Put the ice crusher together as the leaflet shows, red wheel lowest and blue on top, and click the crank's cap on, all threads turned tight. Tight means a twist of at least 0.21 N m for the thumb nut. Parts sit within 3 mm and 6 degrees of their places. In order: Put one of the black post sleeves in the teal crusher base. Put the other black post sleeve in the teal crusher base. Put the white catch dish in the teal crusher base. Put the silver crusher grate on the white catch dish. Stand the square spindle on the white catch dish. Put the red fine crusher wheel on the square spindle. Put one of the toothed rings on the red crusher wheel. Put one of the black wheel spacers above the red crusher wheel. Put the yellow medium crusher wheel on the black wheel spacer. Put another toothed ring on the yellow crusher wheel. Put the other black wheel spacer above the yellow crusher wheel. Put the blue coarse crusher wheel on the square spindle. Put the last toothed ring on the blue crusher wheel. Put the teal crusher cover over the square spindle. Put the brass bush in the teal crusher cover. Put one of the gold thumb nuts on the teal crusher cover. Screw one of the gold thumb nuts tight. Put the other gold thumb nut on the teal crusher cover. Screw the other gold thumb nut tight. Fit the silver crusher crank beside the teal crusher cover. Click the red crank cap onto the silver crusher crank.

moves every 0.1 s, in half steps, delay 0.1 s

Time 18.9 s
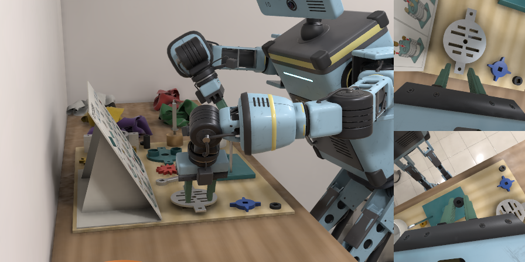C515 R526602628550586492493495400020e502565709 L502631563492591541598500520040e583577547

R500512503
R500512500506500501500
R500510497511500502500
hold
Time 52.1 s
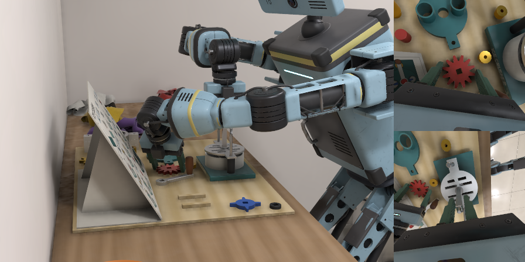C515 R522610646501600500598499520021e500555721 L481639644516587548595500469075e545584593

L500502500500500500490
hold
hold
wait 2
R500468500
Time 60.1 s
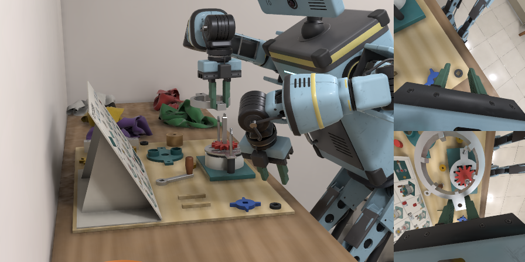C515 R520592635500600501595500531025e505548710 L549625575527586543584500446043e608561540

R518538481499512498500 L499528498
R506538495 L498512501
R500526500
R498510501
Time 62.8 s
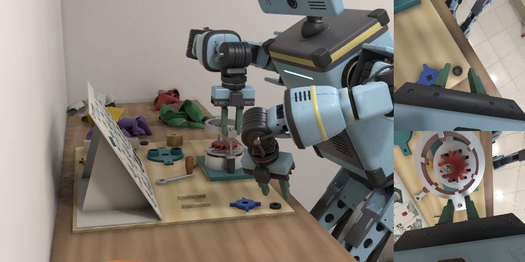C515 R525610629497600502598502520025e507556703 L549632573527586543585499448043e607563540

hold
hold
hold
R500528500e498506501 L500514500
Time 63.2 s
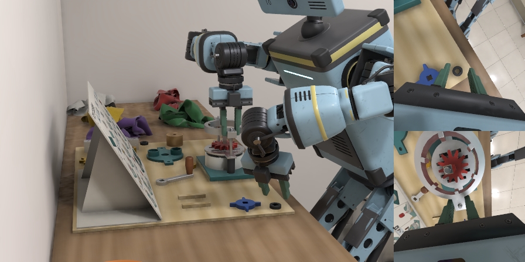C515 R525611629501600501598499520025e506557704 L549632573527586543585499448043e607563540

R500554500 L498528501501500502500
R500558500 L500530500
R500546500 L500524500
R500530503 L500516500
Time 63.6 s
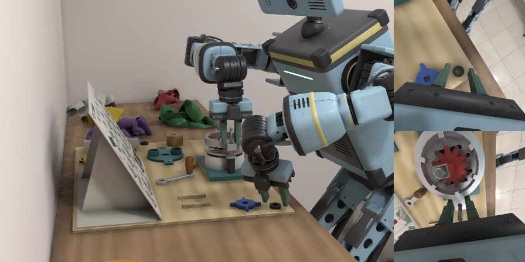C515 R525621629501600501598499520025e505561704 L549637573526586543585500448043e607565540

R501514502 L500510500
R500504500
hold
hold
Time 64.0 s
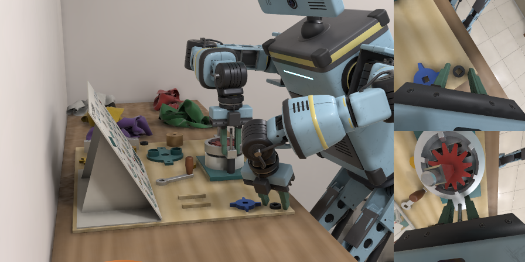C515 R525624629500600501598499520025e505564704 L549639573526586543585500448043e606565540

R500500500500500500510 L500502500500500500460
L500504500500500500460
L500504500500500500460
R500502500
hold
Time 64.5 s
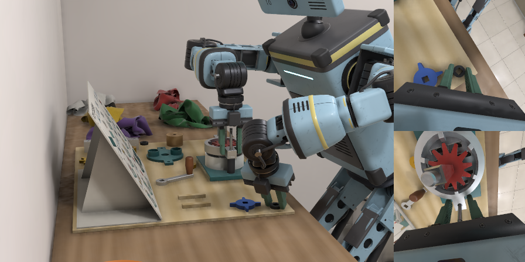C515 R525624629500600501598499520035e505564704 L549639573526586543585500448027e606565540

hold
hold
R500466500
R500430500e504460505 L498498501
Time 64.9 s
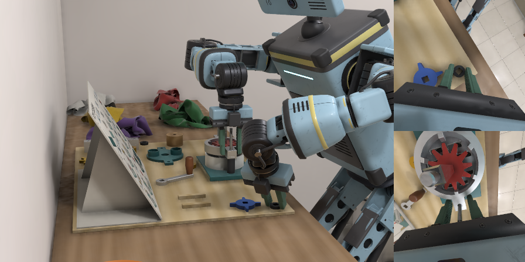C515 R525624630501600501598499520035e505564704 L549639573526586543585500448027e606565540

R496400501e506442505 L500472503e499498498
R491390504500498500540e510442507 L498440507e507476500
R470398513503488500540e508450511 L491422524498502501500e500462503
R447422522507476502540 L483416548500504500500e482464509
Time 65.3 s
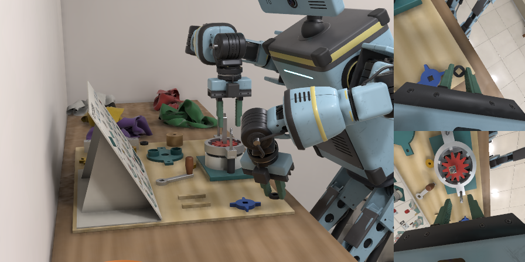C515 R523602630500600501598500522045e506553705 L548631575526587543585501448027e607563540

R417444533512460506533 L471426574500506500500e461464514
R396466541515448506500 L464442595500508497500e441462522
R381478545514442509500e496478525 L461448604500508497500
R376480545514440512500e499472526 L458448607500508500500
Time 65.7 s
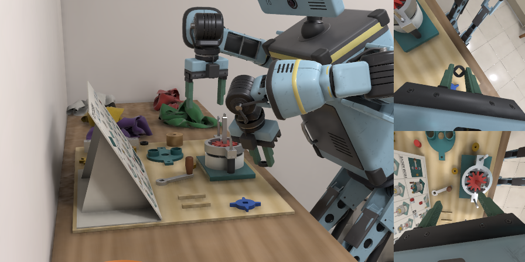C515 R504591638495600509586500551085e506548709 L542616592529587541582500443027e599555543

R375480547512440513500e496482528 L461450607501508502500
R375482547511440514500e492492529 L462448606503508500500
R372482546510442517500e491496532 L459448606502508499500
R372482543509442518500e491498532 L459450606500508500500
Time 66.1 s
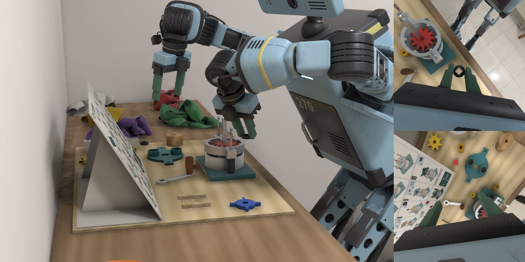C515 R477587648481597512555500584085e505544715 L533604615531586539579500438027e583547552

R374482542506440518500e489502536 L461450607500508500500
R372482543504440519500e487506540 L461450604500508500500
R373482541503440520500e486516538 L464458595501508502500e438498564
R373482538500440520500e485520536 L470468580501506502500e449508556
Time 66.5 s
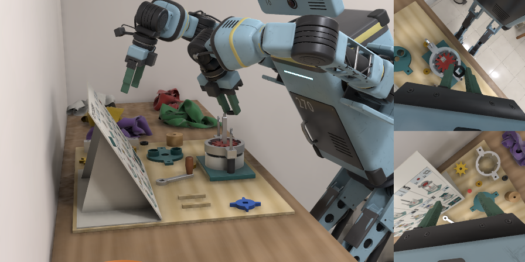C515 R450583657465594505514500599085e503544722 L525593638534587537574499433027e567540568

R381492535498440521500e485520534 L484498545
R394502532497442520500 L495520516
R418532524496458515500 L498522501
R442562513497476510500 L499510498
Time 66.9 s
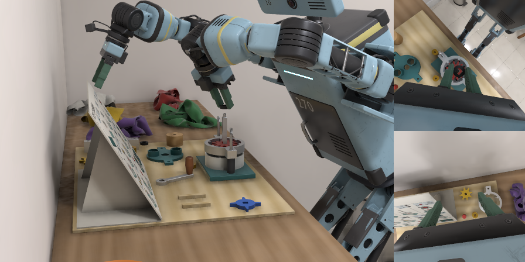C515 R426582665456589486471500596085e500549729 L522593647535587536573499432027e559542575

R468596507499490506500
R487616502
R496628501e490560520
R497628500e493556510
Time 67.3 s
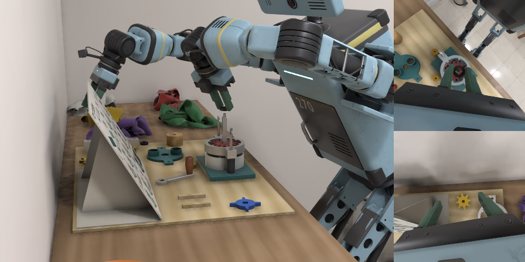C515 R420604667454587483465500594085e497560733 L521594647534587536573500432027e559542575

R499618498e498556507
R500604500e498550501
R500578500
R500550500
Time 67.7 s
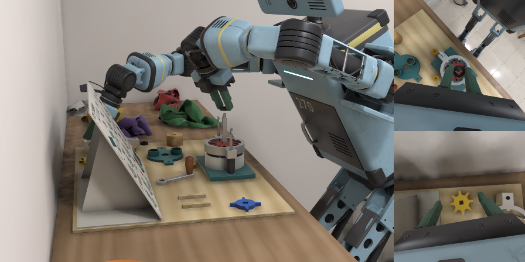C515 R420629667454587483465500594085e496572734 L521594647534587536573500432027e559542575

R502526499
R502512499
R500502500
hold
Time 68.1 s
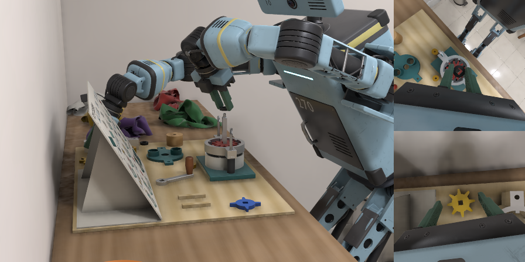C515 R420634666454587482465500594085e496576733 L521594647534587536573500432027e559542575

hold
L500510503500502500500
L500520503502504499500
L500524503
L500520500
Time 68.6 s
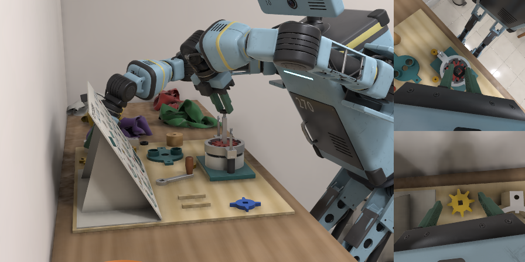C515 R420634666454587482465500594085e496576733 L521597647535586536572500431027e559544575

L500516500
L500512500
L500508500
hold
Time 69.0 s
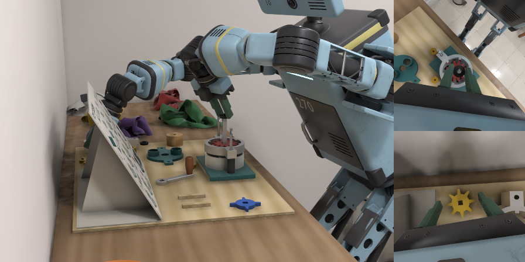C515 R420634666454587482465500594085e496576733 L521600647535586536572500431027e558546575

hold
hold
R502514499500504500500 L500524500
R503528498500508500500 L500548500
R502532499 L500562500e492524499
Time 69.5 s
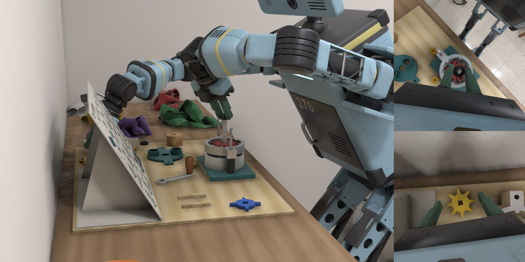C515 R420634666453587483466500594085e496576733 L521602647535586536572500431027e558547575

R500524500 L500562500
R500516500 L501552502
R500512500502500499460 L501540502
R500506500502500499460 L500526500
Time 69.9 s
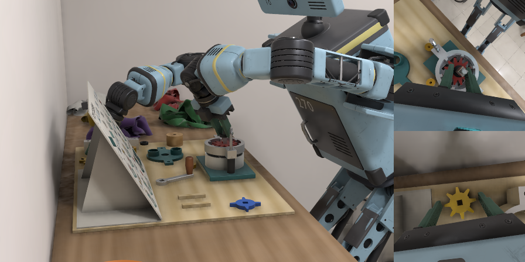C515 R420640666453587484468500595085e496579732 L521615647536586536572499431027e556553574

R502502499500500500460 L500514500500500500510
R502502499500500500490 L500506500
R500502500500500500490
R500502500500500500490
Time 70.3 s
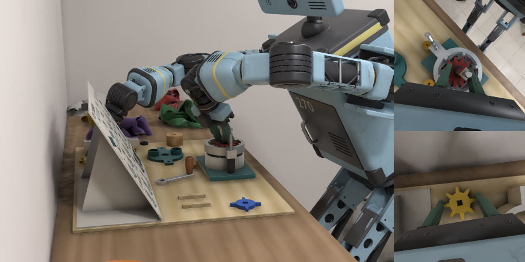C515 R420641666453587485468500595075e497579732 L521619647535586536572500431037e555555574

hold
hold
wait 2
R500468500 L500468500
R500430500 L499432498e511460502
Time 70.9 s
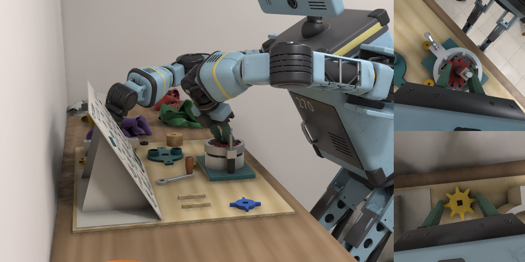C515 R420640666454587485468500595075e497579732 L522618647536586536572499431037e555555574

R500392500 L500404497
R503376500e500438507 L503396490498500501540
R504370499e503430500 L504414469498506504540
R509376498e507434500 L506446445498516504540
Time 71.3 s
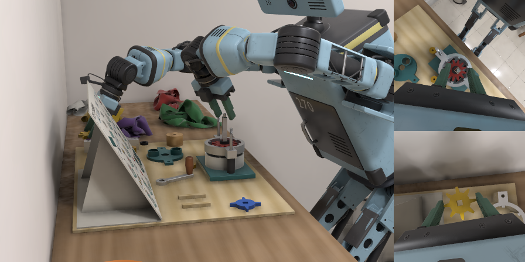C515 R420617666453587485468500595075e496569734 L522598645535587536572500430048e558546574

R529394496 L512484416495526506531
R552422493 L515518394492532509500
R581452491500502500500 L518536381492536509500
R606472488500504500500 L518540374493538510500e544522449
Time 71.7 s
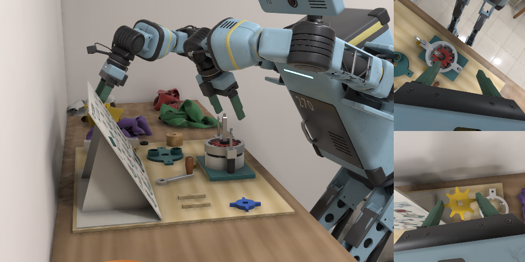C515 R428596665453587485468500595075e497557736 L525596626536590525556500417086e565544567

R623488487500504497500e507474540 L519544373494538512500e552518449
R629496485500504497500e508474527 L518544374494536512500e553522450
R628496484e506478515 L516542375494536512500e555524454
R625502483500504497500e505482504 L516546378496538511500e553530458
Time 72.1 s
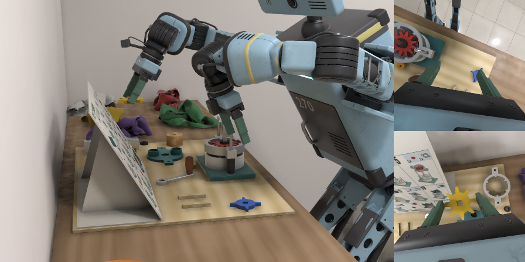C515 R455593662452587486471500596075e499551745 L528605599532594512532501405086e576549556

R618500484 L513556395497536512500e550532463
R617498479500504497500 L511570414496530511500e538534471
R628498474500506497500 L507580442498516507500e521536482
R640496467500506500500 L503580468500506503500e506532491
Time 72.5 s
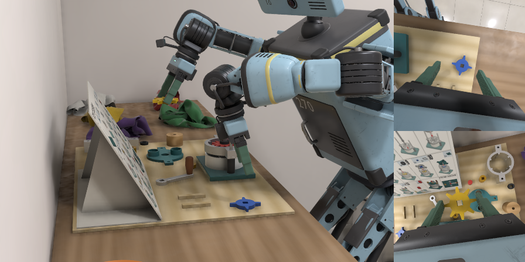C515 R481592658453587487474500597075e500547744 L531619577527596502508500400086e587556548

R640496460500506500500 L502568486
R632496456500506497500 L502548496
R619498458500506497500 L500528500
R596502465 L498510501
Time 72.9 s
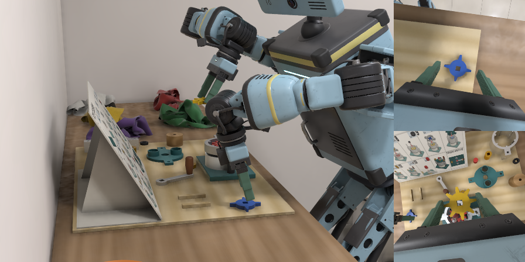C515 R510591650452587489478500598075e503541729 L532632575526596502507500400086e587562546

R559516478500502500500 L498502501
R524528492
R504524499
R500512500
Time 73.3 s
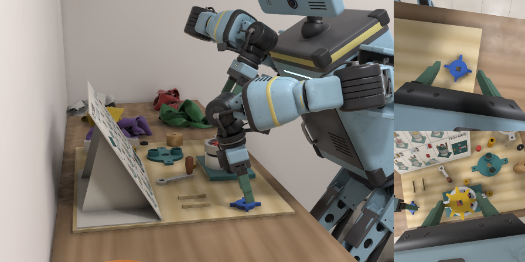C515 R521594646452587490480500598075e506540717 L532633575526597502507500400086e587562546

R500504500e501496502
hold
hold
hold
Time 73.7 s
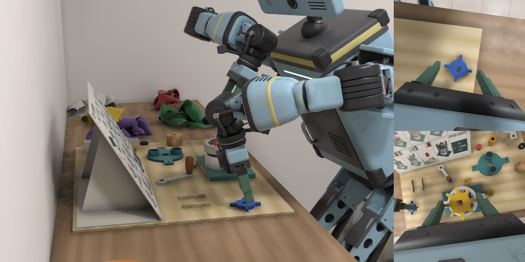C515 R521595646452587490480500598075e506540717 L532632575526597502507500400086e587562546

R497510500
R497520500499500498500
R499522498
R499518498
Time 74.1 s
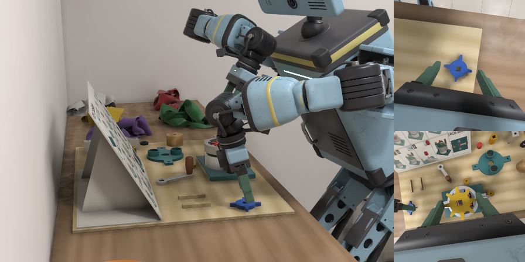C515 R520598646453587489480501598075e505542717 L532632575526597502507500400086e587562546

R500516500
R501514502
hold
hold
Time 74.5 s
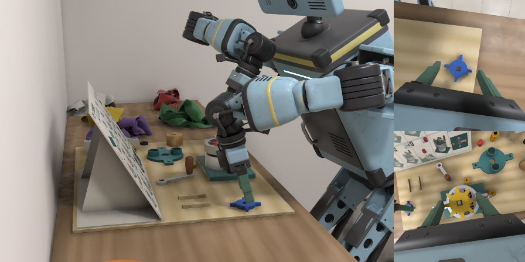C515 R520601646453587489480501598075e504544717 L532632575526597502507500400086e587562546

hold
R500520500
R500544500
R500556500
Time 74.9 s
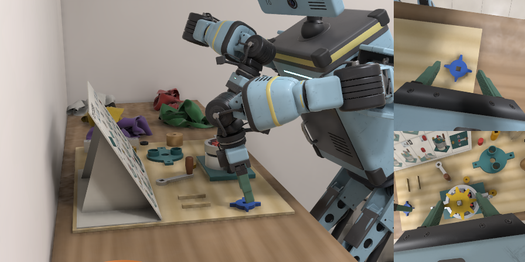C515 R520604646453587489480501598075e504545716 L532632575526597502507500400086e587562546

R500554497
R502546499
R501536502e500512493
R501522502
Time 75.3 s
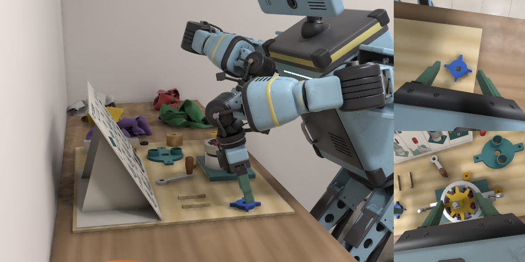C515 R520615646453587489480501598075e503551714 L532632575526597502507500400086e587562546

R500512500500500500510
hold
R500502500
hold
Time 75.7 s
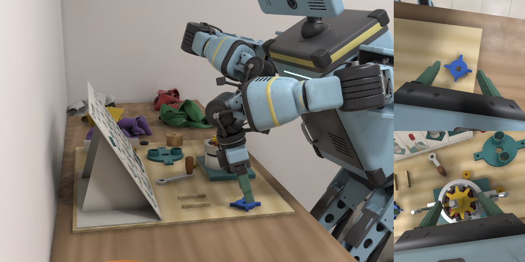C515 R520618646453587489480501598085e503552714 L532632575526597502507500400086e587562546

hold
hold
hold
R500466500
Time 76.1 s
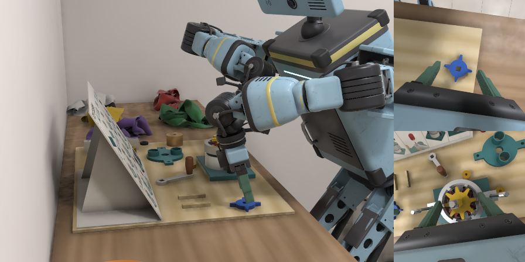C515 R521618646453587489480501598085e503552714 L532632575526597502507500400086e587562546

R498430501500500500460
R487414510500502500460
R471420522500502497462
R449450538503500490500 L500500500
